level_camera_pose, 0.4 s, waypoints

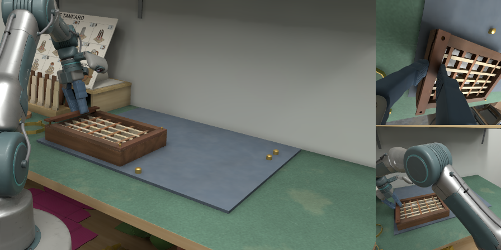R -333 422 1349, 27 95 -18, 79 -32 -52, 22. Base. Camera 506, 2 32 95, 100 -6 0
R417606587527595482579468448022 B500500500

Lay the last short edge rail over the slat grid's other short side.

R417608587527595482579468448000
